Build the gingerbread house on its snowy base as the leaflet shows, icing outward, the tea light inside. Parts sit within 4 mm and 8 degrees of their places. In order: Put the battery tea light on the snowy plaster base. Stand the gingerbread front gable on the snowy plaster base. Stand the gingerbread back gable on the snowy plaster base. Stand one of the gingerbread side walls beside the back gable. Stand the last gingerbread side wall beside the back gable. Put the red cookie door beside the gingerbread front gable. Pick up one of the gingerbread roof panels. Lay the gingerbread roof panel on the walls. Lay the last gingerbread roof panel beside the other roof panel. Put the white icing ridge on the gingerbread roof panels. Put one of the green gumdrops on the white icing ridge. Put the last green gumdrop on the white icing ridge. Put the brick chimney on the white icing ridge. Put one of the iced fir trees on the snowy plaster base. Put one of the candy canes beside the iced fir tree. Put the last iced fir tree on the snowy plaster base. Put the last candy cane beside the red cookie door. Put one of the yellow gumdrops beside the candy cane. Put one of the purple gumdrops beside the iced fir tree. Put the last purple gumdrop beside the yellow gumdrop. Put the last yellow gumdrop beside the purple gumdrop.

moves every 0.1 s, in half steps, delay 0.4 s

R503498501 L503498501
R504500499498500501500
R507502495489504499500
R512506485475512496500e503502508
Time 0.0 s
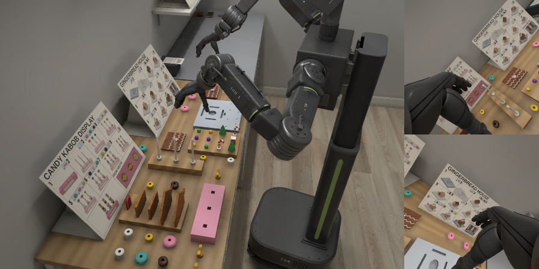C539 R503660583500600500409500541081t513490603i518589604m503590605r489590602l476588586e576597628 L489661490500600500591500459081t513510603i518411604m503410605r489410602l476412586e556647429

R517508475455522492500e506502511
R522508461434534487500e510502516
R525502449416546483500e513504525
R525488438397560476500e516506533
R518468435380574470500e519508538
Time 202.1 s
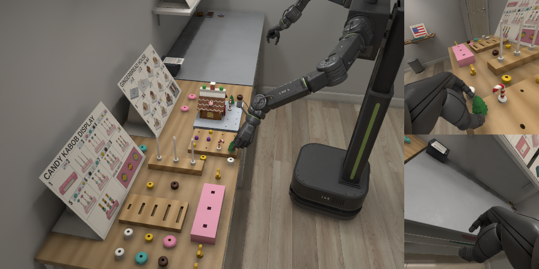C539 R599703721500600500422500563020t513517605i513562606m505536562r492534556l482533550e664638763 L528730521454588510520500598023t513485604i513437606m505464563r492466555l482467550e620655541

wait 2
Lt500495501i500506500
Lt500489501
Lt500490500i500506500
Li500506500
Lt500497499i500505499
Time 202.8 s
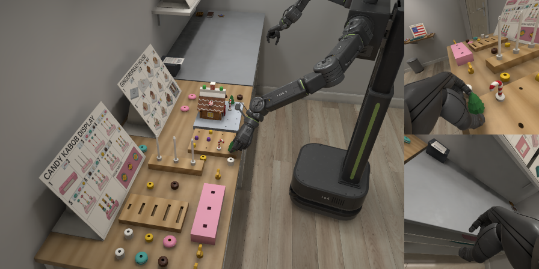C539 R599703721500600500422500563020t513517605i513562606m505536562r492534556l482533550e664638763 L527733522454588509520500598023t513485604i513437606m505464563r492466555l482467550e618658542

Lt501493497i501510497m500500498r500500498l501499498
Lt501489496i502512496m501500497
Lr500500497
L503490501t501488497m500500497l500500498
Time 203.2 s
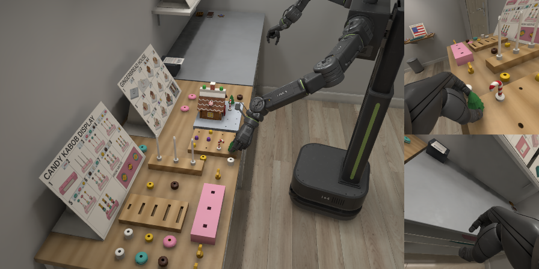C539 R599703721500600500422500563020t513517605i513562606m505536562r492534556l482533550e664638763 L527733522454588509520500598011t513477605i513442606m505464563r492466555l482467550e618658542

L503478501m500500497r500500498
L503464501i501511497r500500498l500500498
L503456501m500500497r500500498l500500498
L501446515500502500500
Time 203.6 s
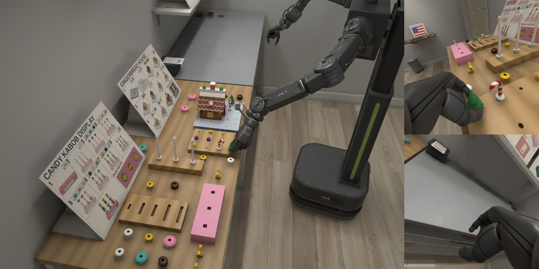C539 R599703721500600500422500563020t513517605i513562606m505536562r492534556l482533550e664638763 L527733522454588509520500598010t513477604i514445605m506464560r492466553l483467548e618658542

L498434537500506500500m500500497r500500498l500499498
L495434572500512500500
L492446606500520500500t501488497i501512497m500499498r500499498
L491468632500524500500t501486496i501513496l500499499
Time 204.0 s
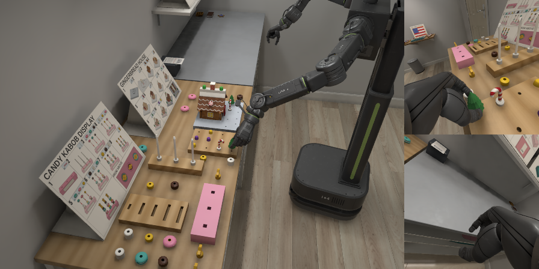C539 R599703721500600500422500563020t513517605i513562606m505536562r492534556l482533550e664638763 L527727522454588509520500598010t513476604i513445605m506464556r492466550l482467545e620655541

L490492647500526500500t502485496i502515496m500499499
L489514646500526500500r499499499
L489534635503524501500i502515495
L492546604503520501500
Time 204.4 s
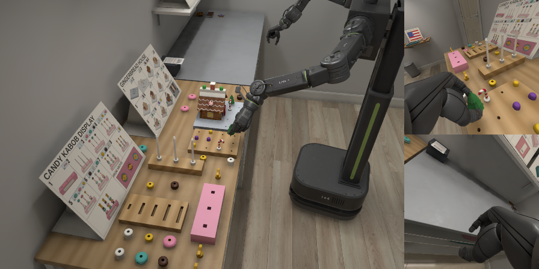C539 R599703721500600500422500563020t513517605i513562606m505536562r492534556l482533550e664638763 L526717534455589512527500596010t513476604i513444605m505463553r492466548l482466544e622652539

L497552565
L500542530500506500500e481518519
L503524509e486510513
L503508503e492502507
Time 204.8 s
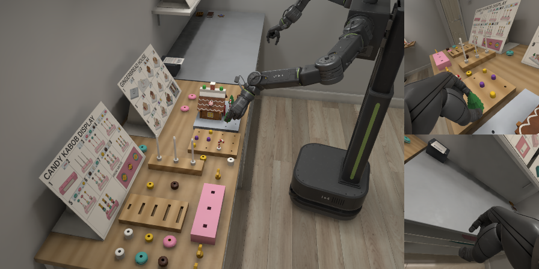C539 R599703721500600500422500563020t513517605i513562606m505536562r492534556l482533550e664638763 L524720559457588519541500591010t513476604i513445605m505462553r491465547l482465543e618655542

hold
hold
hold
L503500501498500501500t500485496r500499499
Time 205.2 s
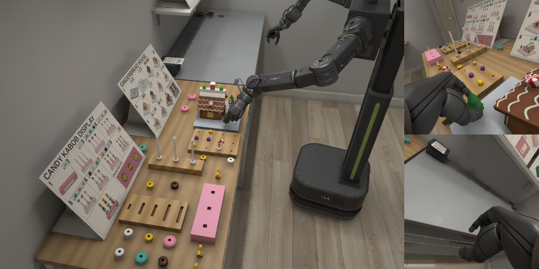C539 R599703721500600500422500563020t513517605i513562606m505536562r492534556l482533550e664638763 L523727565458588521545500590010t513476604i513445605m506462553r491465547l482465543e615658546

L501504502494500500500
L501508502
L501510502
L503510501498500501500
L503508501
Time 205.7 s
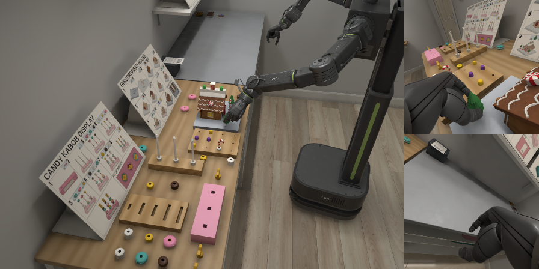C539 R599703721500600500422500563020t513517605i513562606m505536562r492534556l482533550e664638763 L523727565458588521545500589010t513476604i513445605m506462553r491464547l482465543e614658546

L503508501
L503508501
L503510501
L503512501
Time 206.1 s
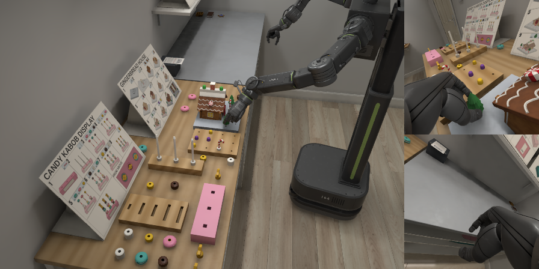C539 R599703721500600500422500563020t513517605i513562606m505536562r492534556l482533550e664638763 L523729565458589519545502589010t512476605i513445605m506462553r491464547l482465543e614659547

L503510501
hold
hold
hold
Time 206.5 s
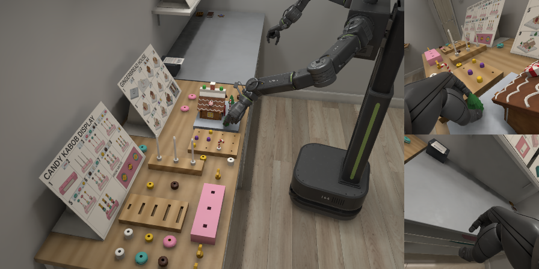C539 R599703721500600500422500563020t513517605i513562606m505536562r492534556l482533550e664638763 L523731565458589518545503589010t512476605i513445605m506462553r491464547l482465543e613660547

Lt501492498i501507498
L502500499t500501500i500501500
Li500499500
Lt500502500i500499500
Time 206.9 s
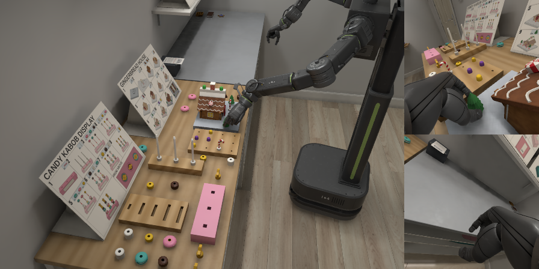C539 R599703721500600500422500563020t513517605i513562606m505536562r492534556l482533550e664638763 L523733565458589518545503589010t512476605i513445605m506462553r491464547l482465543e613661548

L503500501t500502500i500498500
Lt500502500i500498500
Lt500505500i500495500m500501504r500501503l500501502
Lt500504500m500500505
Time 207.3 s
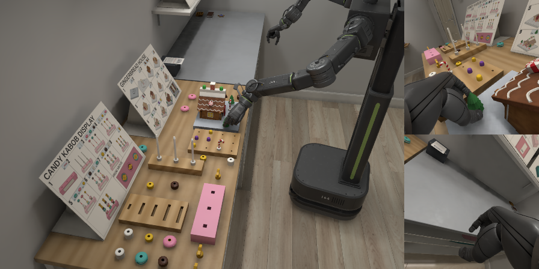C539 R599703721500600500422500563020t513517605i513562606m505536562r492534556l482533550e664638763 L523733565458589518545503589013t512478605i512444605m506462553r491464547l482465543e613661548

Lm500500505r500502506l500502504
Lm500500505r500500503l500500503
L506490500m500501504r500500503
L512480498m500500503r500500502l501500501
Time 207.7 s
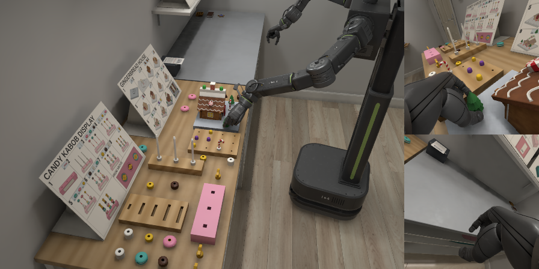C539 R599703721500600500422500563020t513517605i513562606m505536562r492534556l482533550e664638763 L523733565458589518545503589017t512481605i512441605m506463554r491464547l482465543e613661548

L514464493495504498500m500500502l500500501
L514450487485512493500r500500502l500500501
L508444480472524486500l500500501
L499448473457534479500r500500501
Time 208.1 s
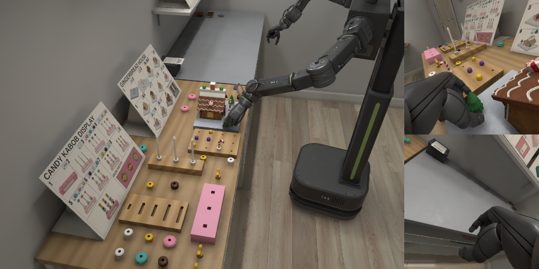C539 R599703721500600500422500563020t513517605i513562606m505536562r492534556l482533550e664638763 L523733565458589518545503589021t512484605i512438605m506463560r491465552l481466547e613661548

L493462467448542473500r500501501
L488474464443544471500
L485486463441546470500
L485496463441548470500
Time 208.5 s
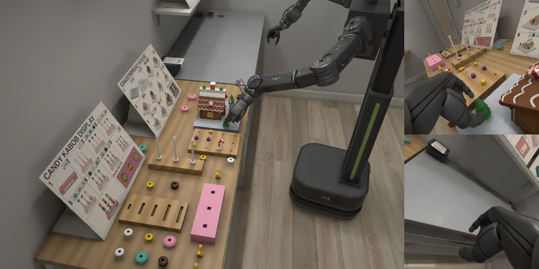C539 R599703721500600500422500563020t513517605i513562606m505536562r492534556l482533550e664638763 L525726563462592514550507586021t512484605i512438605m506463562r491466555l481466549e615657545

L483502463441548470500
L483506463441548470500
L483510463442548472500
L483512462442548472500
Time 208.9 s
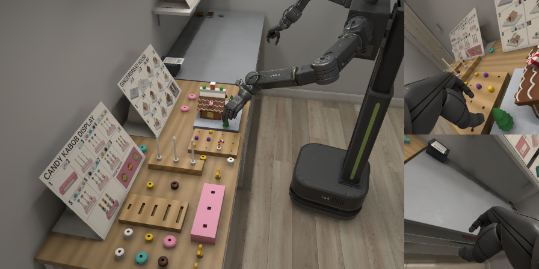C539 R599703721500600500422500563020t513517605i513562606m505536562r492534556l482533550e664638763 L524721556479597491572522566021t512484605i512438605m506463562r491466556l481466549e615656545

L483516462442548472500e481508519
L484520459439546470500e479510524
L484524459442546472500
L486526458444544473500
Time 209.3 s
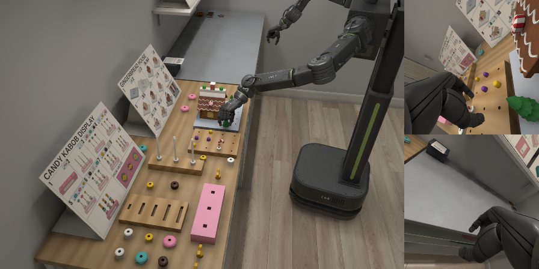C539 R599703721500600500422500563020t513517605i513562606m505536562r492534556l482533550e664638763 L521722548489592462591524533021t512484605i512438605m506463562r491466556l481466549e612657547

L488528460454536478500
L493526460469524485500
L497522472485512493500
L500512483
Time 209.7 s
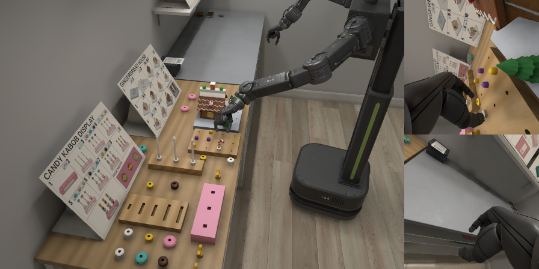C539 R599703721500600500422500563020t513517605i513562606m505536562r492534556l482533550e664638763 L517725540489575435599513499021t512484605i512438605m506463562r491466556l481466549e609659551

hold
hold
hold
hold
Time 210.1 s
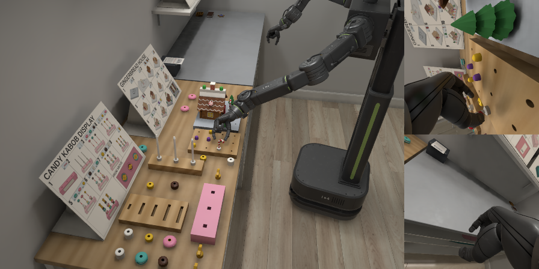C539 R599703721500600500422500563020t513517605i513562606m505536562r492534556l482533550e664638763 L515730533484561422598500481021t512484605i512438605m506463562r491466556l481466549e608662554

hold
L501502491500502500500t500496500i500503500l501501501
L500508481t501487498i501512498m500500499r500500498l501501500
L498516475t500496499i500503499m499500500r500500499l501501501
L497518473t500502500i500499500r500499500
L498518475m500500501r500500501l500500501
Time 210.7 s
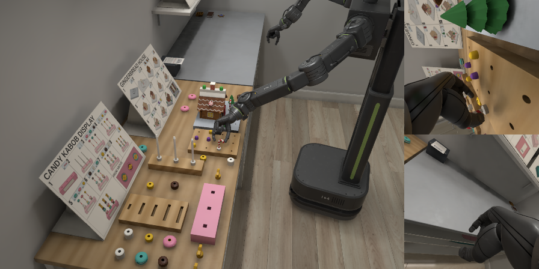C539 R599703721500600500422500563020t513517605i513562606m505536562r492534556l482533550e664638763 L515731532484560422598500480021t512484605i512438605m506463562r491466556l482466549e607663554

L499514479
L502508487498500501500
hold
L502498499
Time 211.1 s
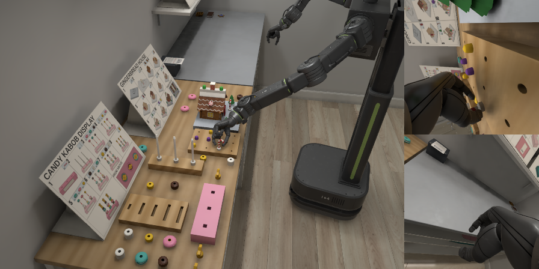C539 R599703721500600500422500563020t513517605i513562606m505536562r492534556l482533550e664638763 L514734528484560422598500479014t512479604i513442605m505463562r492466555l482467550e607665556

hold
hold
Lt500497500i500501500
Lt500494500i500507500
